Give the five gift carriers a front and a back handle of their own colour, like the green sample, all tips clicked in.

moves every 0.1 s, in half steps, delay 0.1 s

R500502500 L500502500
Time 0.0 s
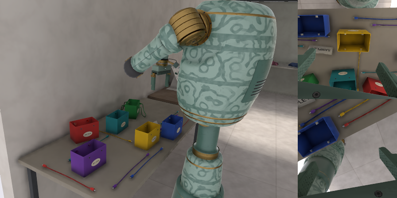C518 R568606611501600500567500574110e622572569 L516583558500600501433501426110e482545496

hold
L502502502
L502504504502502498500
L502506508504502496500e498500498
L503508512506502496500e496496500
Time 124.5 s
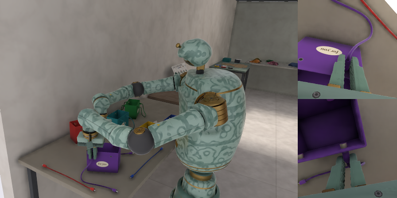C518 R440650509499599483400500505011e482593578 L440649479501598517400500503011e496594423

R503500484494498500500
hold
hold
hold
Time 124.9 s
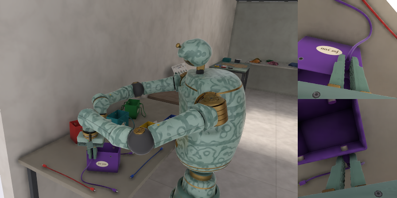C518 R440650509499598482400500504011e482593577 L440650479500598518400500502011e495594423

hold
hold
hold
hold
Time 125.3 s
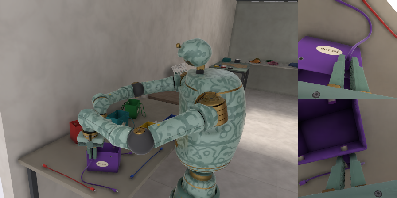C518 R440650509499598482400500504011e482593577 L440650479500598518400500502011e496594423

hold
hold
hold
R506500490498500500500 L505500512504502500500
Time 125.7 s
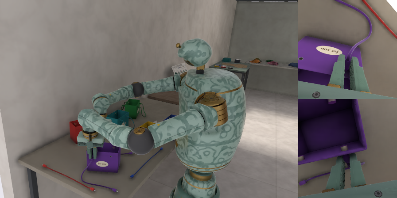C518 R440650509499598482400500504011e482593577 L440650479500598518400500502011e496594423

R504502494500500500500 L504500508502502500500
R504502500502498500500 L502502502498502500500
R502502504 L502502498
R502502504502500500500 L502502496498500500500
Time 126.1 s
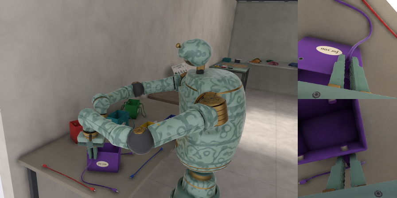C518 R440650509500599483400500504011e482593577 L440650479501599517400500503011e495594423

hold
hold
hold
R500502504502500500515 L500502496498500500515
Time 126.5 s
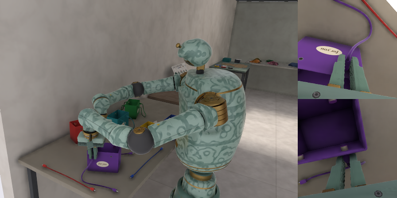C518 R440650509500599484400500504011e482593577 L440650479501599517400500503011e495594423

hold
hold
hold
R500494500 L502494500
